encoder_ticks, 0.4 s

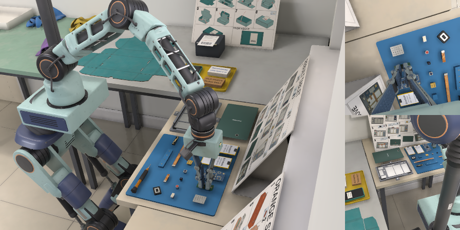R joints -3 53 -32 76 29 59 56, 606 -167 813, 0 0 -100, -100 0 0, 8. Torso joints 282. Base. Camera 889 -959 1642, -35 75 -57, 93 37 -8
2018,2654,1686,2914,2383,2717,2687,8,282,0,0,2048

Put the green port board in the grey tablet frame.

1968,2608,1679,2973,2373,2706,2714,6,282,0,0,2048
